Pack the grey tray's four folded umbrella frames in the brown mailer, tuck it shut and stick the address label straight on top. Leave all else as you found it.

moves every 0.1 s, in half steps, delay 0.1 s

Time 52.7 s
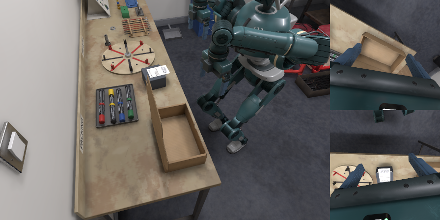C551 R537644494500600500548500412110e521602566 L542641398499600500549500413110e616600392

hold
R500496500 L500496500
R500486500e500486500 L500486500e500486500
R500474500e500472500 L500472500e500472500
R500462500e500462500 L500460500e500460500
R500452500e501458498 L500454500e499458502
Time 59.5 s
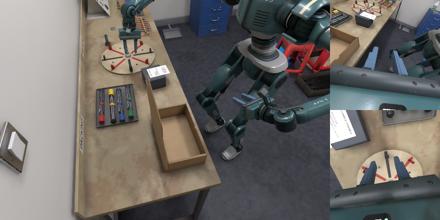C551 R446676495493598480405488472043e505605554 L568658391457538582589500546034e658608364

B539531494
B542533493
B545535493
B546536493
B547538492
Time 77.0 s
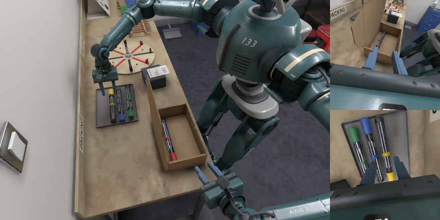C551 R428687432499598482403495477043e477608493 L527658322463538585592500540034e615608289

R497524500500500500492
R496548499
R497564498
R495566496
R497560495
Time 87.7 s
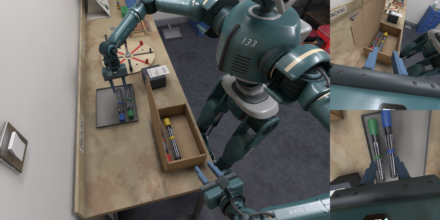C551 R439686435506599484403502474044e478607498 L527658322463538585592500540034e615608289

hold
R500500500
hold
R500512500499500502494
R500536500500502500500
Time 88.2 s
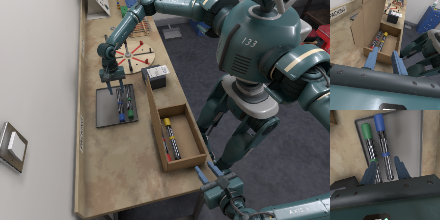C551 R437688433504599483403500476041e478608498 L527658322463538585592500540034e615608289

R500558500
R501568498500502500500
R501566496e497524482
R502554494499502502500
R502546494
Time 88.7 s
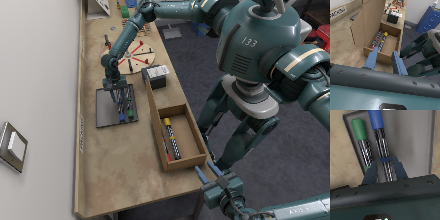C551 R438703433504599483403500477038e477614493 L527658322463538585592500540034e615608289

R502540494
R501528496
R500514497500500500500
hold
hold
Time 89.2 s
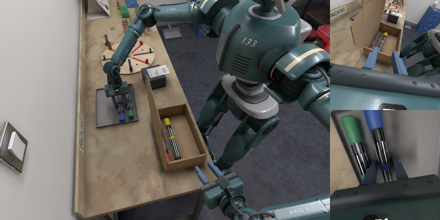C551 R438710432504598483403500478038e477618491 L527658322463538585592500540034e615608289

R500498500
hold
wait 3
R500498500500500500484
hold
hold
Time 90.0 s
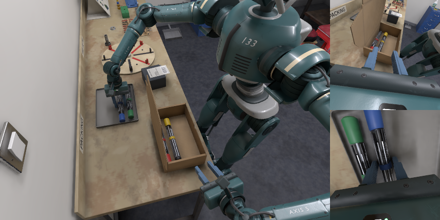C551 R438709432504599483403500478028e477618491 L527658322463538585592500540034e615608289

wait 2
R500500500500500500493
R499488502500500500504
R498468506
R502442507
R509424505
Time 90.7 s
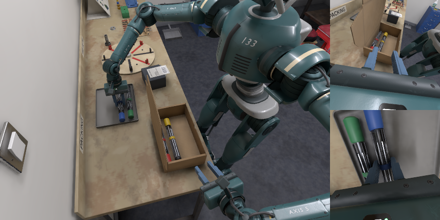C551 R438703433504599483403500478028e477614494 L527658322463538585592500540034e615608289

R520416511501496498500
R534416522502492494500
R553432540503486490500
R568460559504478488500e529476559 Le501500498
R580482564504478488500e537484563
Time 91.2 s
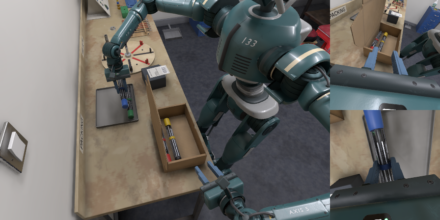C551 R447685439509598485405504470028e483605507 L527658322463538585592500540034e615608289

R591492552502486491500e541496564
R601498537501494496500e545498559
R606502528
R604500517
R601500499
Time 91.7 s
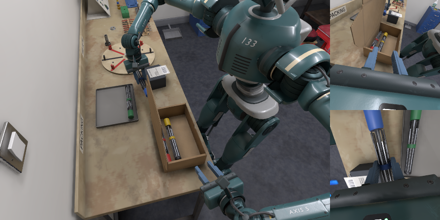C551 R476683450515598487408509462028e494605522 L527658322463538585592500540034e615608289

R594502475500502500500
R585502448499504502500
R569500427499506502500e453500447
R551498410499506502500e436496420
R540498402498506503500
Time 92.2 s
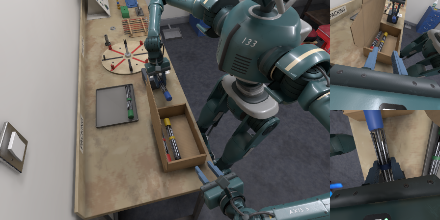C551 R495684438513598487407507465028e487606513 L527658322463538585592500540034e615608289

R536500401499506504500
R537500399498506503500
R536498401498506503500
R534498399498508503500e469504385
R534498399498508503500
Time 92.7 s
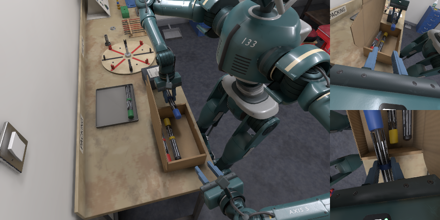C551 R505684411509599485405504470028e474608483 L527658322463538585592500540034e615608289

R535498402498506503500
R533500404498506503500
R532500413498506503500
R526498429
R516498454499502502500
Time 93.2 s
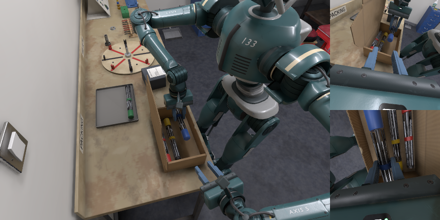C551 R513684386505599484403501476028e474611455 L527658322463538585592500540034e615608289

R508498481
hold
hold
R499500502
hold
hold
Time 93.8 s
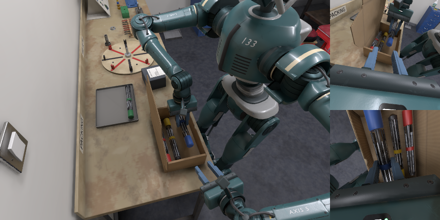C551 R515684382504598483403500476028e475611453 L527658322463538585592500540034e615608289

hold
R500502500
hold
R500500500
hold
R500502500
R499524502e502504494
R499550502e504524495
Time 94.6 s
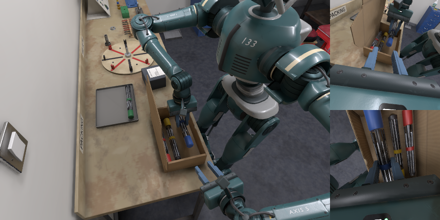C551 R515686382504598483403500476028e475612452 L527658322463538585592500540034e615608289

R499566502e505538497
R499570502e508540493
R498566499
R499556494
R498550490
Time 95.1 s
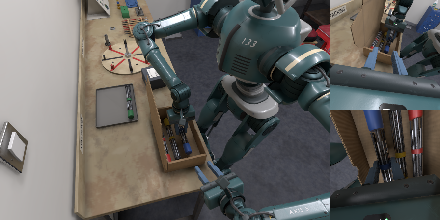C551 R514703381505598483403500476028e477622450 L527658322463538585592500540034e615608289

R493542489
R482524491
R475510493
R480502497
hold
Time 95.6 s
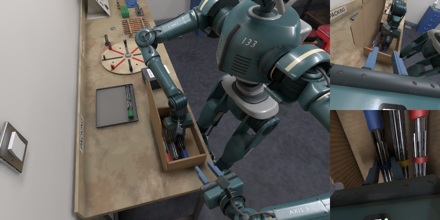C551 R511709379505598483403500476028e478625450 L527658322463538585592500540034e615608289

hold
hold
R500500500
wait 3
R500500500500500500510
R500500500500500500507
hold
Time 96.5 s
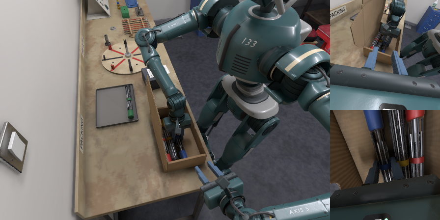C551 R510709379504598483403500476035e478625450 L527658322463538585592500540034e615608289

hold
R499492502
R498472506
R497448507500502500504
R498426509
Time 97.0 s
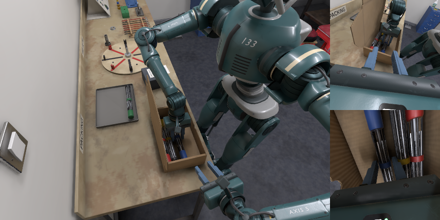C551 R510705380504598483403500476035e476622452 L527658322463538585592500540034e615608289

R497416516500500500508
R491412531501498498500
R486426553501496498500
R477458579502494497500e489460584
R472486598502494497500
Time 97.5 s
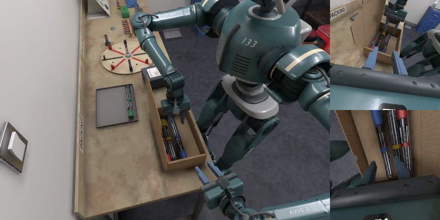C551 R508685389505598483403501475044e473609465 L527658322463538585592500540034e615608289

R469498606502494497500
R470502604502494497500
R470502604501494496500
R469500606501494496500
R469500606502492497500e547488612
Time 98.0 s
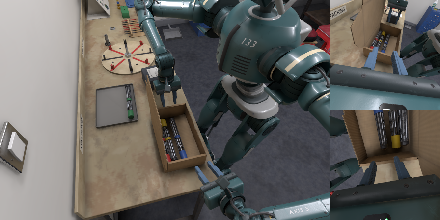C551 R500684417509598484405504470044e478607498 L527658322463538585592500540034e615608289

R469502606504492495500e554488605
R465500605504494495500e564494602
R455500597502494497500e565498588
R437500582502494497500e551500561
R418500560502496497500e525498530
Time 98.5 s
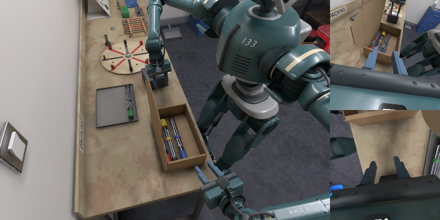C551 R488684446514598487407508464044e494606522 L527658322463538585592500540034e615608289

R401500531501496498500e498496499
R395500503e473494470
R393500483e456494449
R394502469500506503500
R400508456499514504500
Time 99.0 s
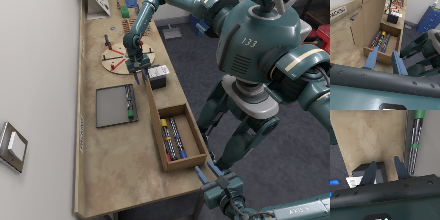C551 R463684448515598487408510462044e488605515 L527658322463538585592500540034e615608289

R418512452499520504500
R446512459498522506500
R471510472498520506500
R490506487
hold
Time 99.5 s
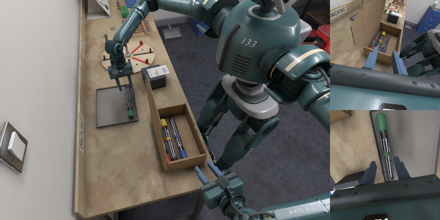C551 R447687439509598484403506478044e482606505 L527658322463538585592500540034e615608289

hold
hold
hold
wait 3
R502524501500502500492
R502548504
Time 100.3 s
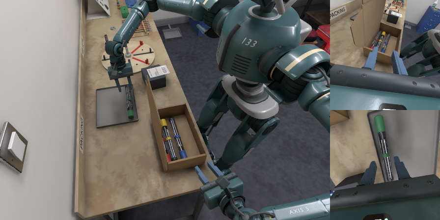C551 R448690439509598484402505479038e482607505 L527658322463538585592500540034e615608289

R502564504500502500500
R502566501500502500500e494520485
R504560498500502500500
R504550495
R504544495
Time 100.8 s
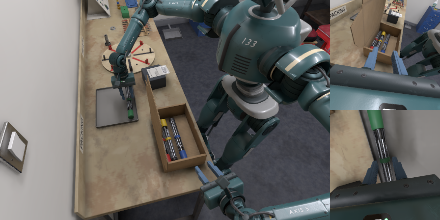C551 R448704439509598484402506480036e480613501 L527658322463538585592500540034e615608289

R505536494
R502522497
hold
R500500500
hold
R500500500500500500486
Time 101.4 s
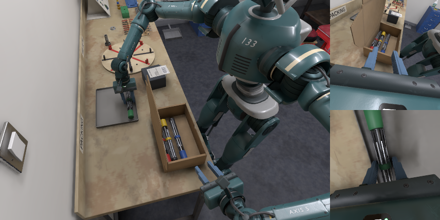C551 R449709438509598484402505480036e480616499 L527658322463538585592500540034e615608289

hold
hold
R500500500
R500496500
R498476503500500500493
R498450506500500500504
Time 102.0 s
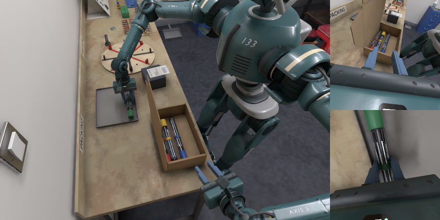C551 R449709438509598484402506480028e480615500 L527658322463538585592500540034e615608289

R505426507
R513416506500498500500
R517414514501490498500
R521422525502480494500
R538452536502474494500e520478536
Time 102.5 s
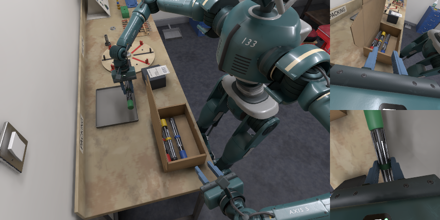C551 R452687442511598485404507473028e484606508 L527658322463538585592500540034e615608289

R557476543502476494500e529484544 Le500496497
R583492541501484496500
R599498530
R609500518500500500500
R609502505
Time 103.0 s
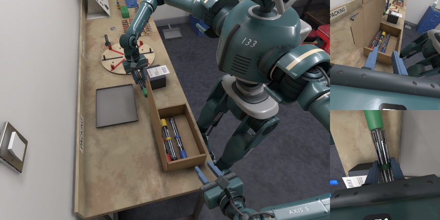C551 R474684450515598487408509462028e494605522 L527658322463538585592500540034e615607289

R604502478500504500500
R593500451
R574500423500504500500e448498443
R558500405500506500500e431492414
R546498398499508502500
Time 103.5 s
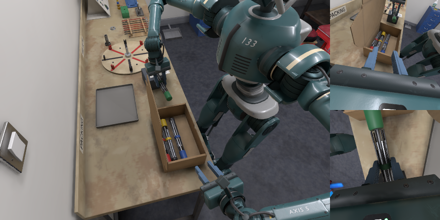C551 R495684438513598487407508465028e486605513 L527658322463538585592500540034e615607289

R541498397499506502500
R540500396497506500500
R541500394497508500500
R539498393499508502500e469506375
R540498396499506502500e482506375
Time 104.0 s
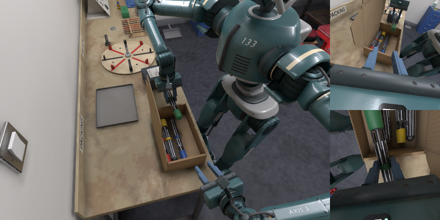C551 R507684407511598486404507472028e474608481 L527658322463538585592500540034e615607289

R538498398499506502500e494508380
R539498400499506502500
R533500417499506502500
R524498438
R513498464
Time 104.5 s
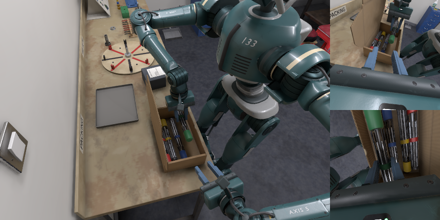C551 R516684383509598485403505476028e474610454 L527658322463538585592500540034e615607289

hold
hold
hold
R505524507500502500500
R513550513
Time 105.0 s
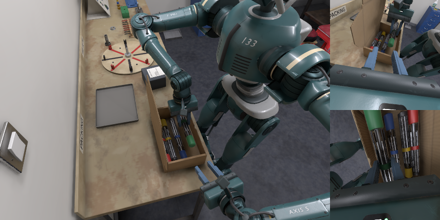C551 R517685382509598485403505477028e475612452 L527658322463538585592500540034e615607289

R515560510
R510556503
R507552498
R505544494
R505538494
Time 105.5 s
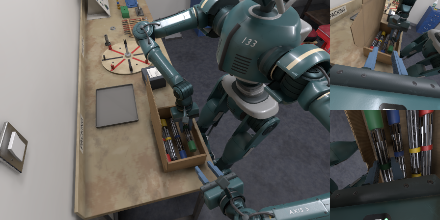C551 R520700383509598485403505477028e476621450 L527658322463538585592500540034e615607289

R505538494e506518489
R502538494e506516489
R502536494
R502522497
hold
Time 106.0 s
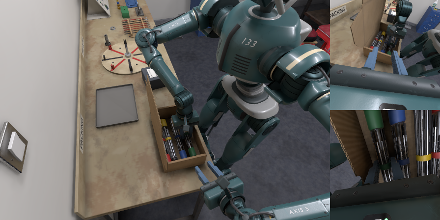C551 R521709382509598485403505477028e478626448 L527658322463538585592500540034e615607289

hold
hold
R500502500500500500510
R500502500500500500507
hold
hold
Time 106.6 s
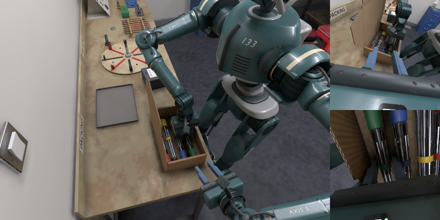C551 R521710382509598485403505477035e478626448 L527658322463538585592500540034e615607289

R499486502 L493502499500502497500
R498464506 L478506498497504495500
R495440509500500500504 L467508497495504491500
R495422509 L464508494495504491500
R498410512498498496504 L462508493498506493500
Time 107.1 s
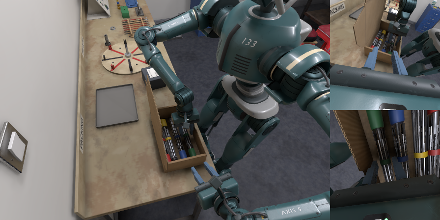C551 R520698383509598484403505477039e476619450 L521659321468542585593496537034e607607287

R501404518495496491500 L464508494499506494500
R500416528488494483500e482456573 L463506496501506496500
R501444537482492475500e488484598 L464506494502506497500
R500466541480492471500e497508610 L464506494506506499500
R499474543478492470500e506516615 L464504494507506503500
